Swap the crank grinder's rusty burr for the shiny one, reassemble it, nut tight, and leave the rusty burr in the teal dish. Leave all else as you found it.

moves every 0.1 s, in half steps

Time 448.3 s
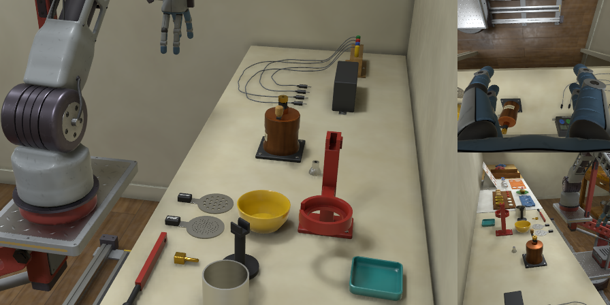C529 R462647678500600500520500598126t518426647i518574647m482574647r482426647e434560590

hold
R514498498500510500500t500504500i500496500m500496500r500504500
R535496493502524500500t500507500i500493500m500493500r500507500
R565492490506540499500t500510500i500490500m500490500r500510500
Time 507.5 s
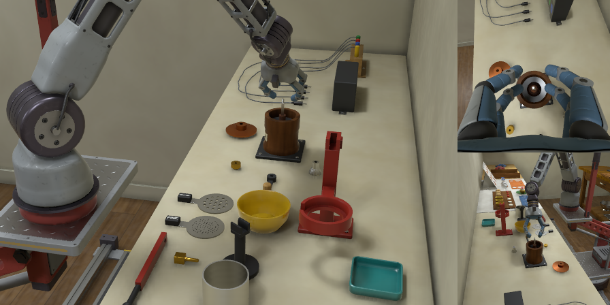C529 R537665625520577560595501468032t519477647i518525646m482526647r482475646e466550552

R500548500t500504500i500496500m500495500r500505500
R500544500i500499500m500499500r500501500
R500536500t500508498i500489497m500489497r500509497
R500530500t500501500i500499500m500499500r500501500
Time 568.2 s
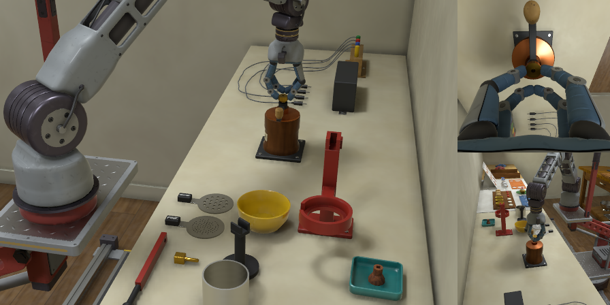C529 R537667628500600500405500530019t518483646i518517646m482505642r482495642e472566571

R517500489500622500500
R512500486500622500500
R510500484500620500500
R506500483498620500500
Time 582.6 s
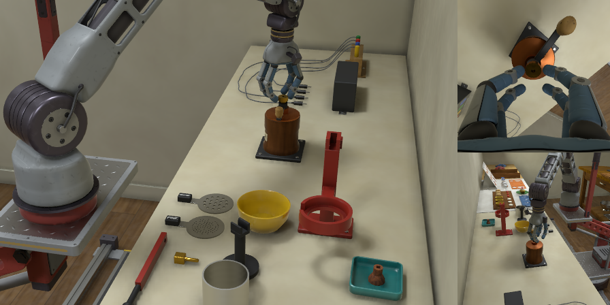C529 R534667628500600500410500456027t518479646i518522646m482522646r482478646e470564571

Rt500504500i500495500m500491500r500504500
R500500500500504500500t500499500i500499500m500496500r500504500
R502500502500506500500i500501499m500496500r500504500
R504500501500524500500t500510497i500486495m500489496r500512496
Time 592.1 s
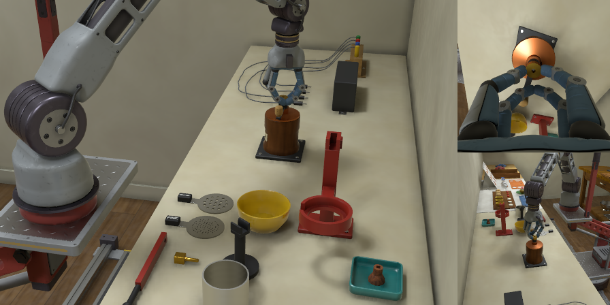C529 R536667619500600500600500505019t518483646i518517646m482505642r482495642e470561566

R492500501500554500500
R492500501500554500500
R492500503500554502500
R492498503500554502500
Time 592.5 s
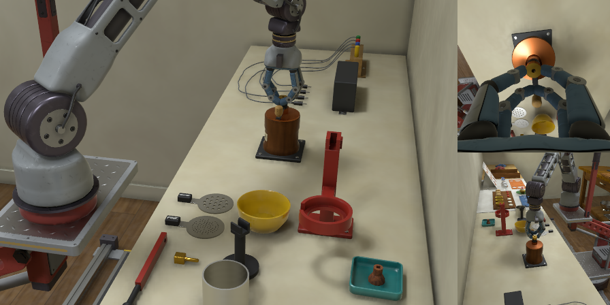C529 R535667619500600500594500467019t518483646i518517646m482505642r482495642e469560566

R492500503500554500500
R493500505500554500500
R493498505500554500500
R493500507500554500500
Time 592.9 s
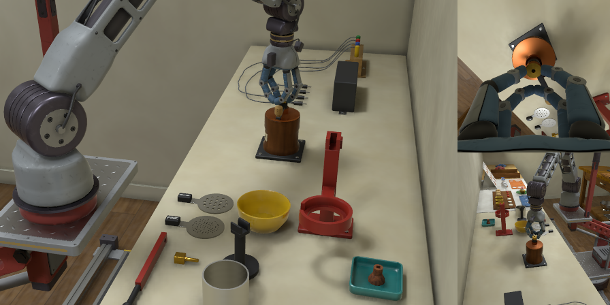C529 R533667620500600501575500434019t518483646i518517646m482505642r482495642e469560566

R495500507500554500500
R495498507500554500500
R495498507500554500500
R497500509500552500500
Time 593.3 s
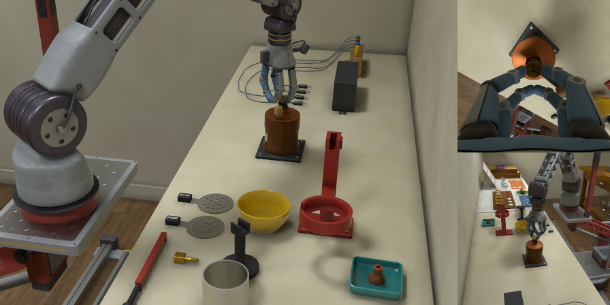C529 R532667622500600500545500411018t518483646i518517646m482505642r482495642e468560567

R497500507500540500500
R499498504500526500500
R498498502500520500500
R500500502500520500500
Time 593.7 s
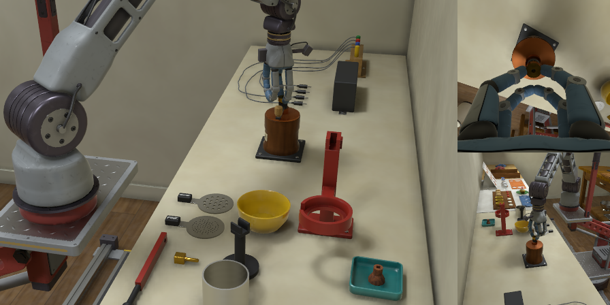C529 R532667623500600500524500403018t518483646i518517646m482505642r482495642e468560568

R501500504500518500500i499464481
R500500500500498500500i499464480
Ri499464481
Ri498464481
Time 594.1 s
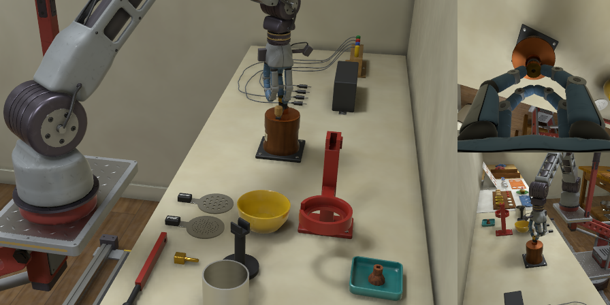C529 R532667623500600500522500402018t518483646i518517646m482505642r482495642e468560568

Ri498464480
Ri498464480
Rt501521490i498469484m500481489r500519489
Rt500509497i499486495m500491496r500508496
R500500500500500500500t500499500i500500501m500500501r500500501
Ri500501500m500501500r500499500
R500500500500504500500
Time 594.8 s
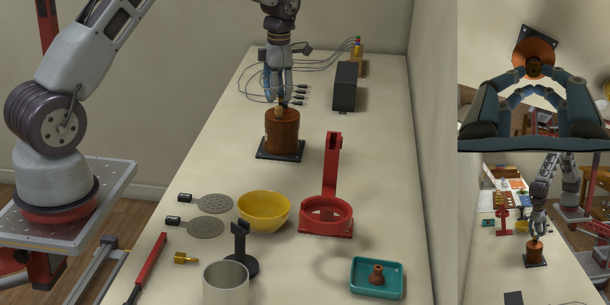C529 R532667623500600500522500403022t518481646i518519647m482507643r482493644e468560568

Rt500500499i500500499m500500499r500500499
R500498500500500500500t500498500i500501500m500501500r500499500
R500482500t500494500i500505500m500508501r500492501
R500456500t501490500i500510499m500516502r500483502
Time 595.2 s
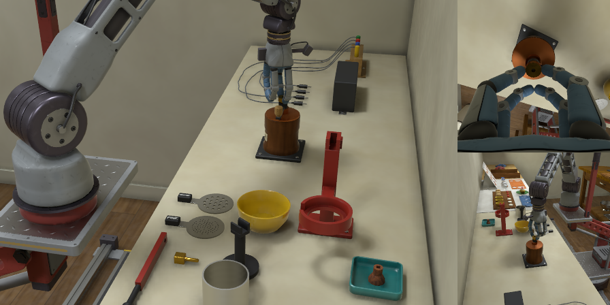C529 R532667623500600500521500402025t518479646i518520647m482508643r482492643e468559567

R495428495508490501500t501489500i500511500m500520503r500480503
R490410487517478504500t501489500i500511500m500519502r500480502
R483418478531460504500t500489500i500511500m500517501r500483501
R476440471542444500500t500489500i500511500m500515501r500485501
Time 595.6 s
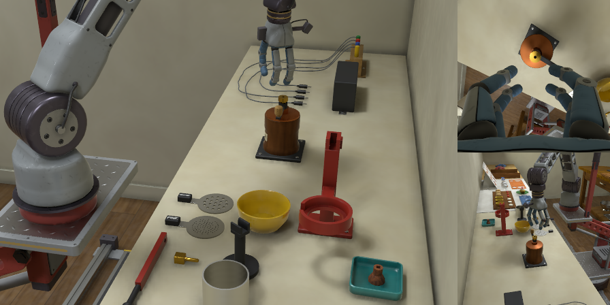C529 R530650621498599512536512407053t519464646i518534647m482531646r482469646e462551559

R473458466547438489500t500489500i500512500m500514500r500487500
R471468466545440479500t500489500i500511500m500512500r500488500
R469472468542446469500t500494500m500508500
R471474466539450462500t500498500
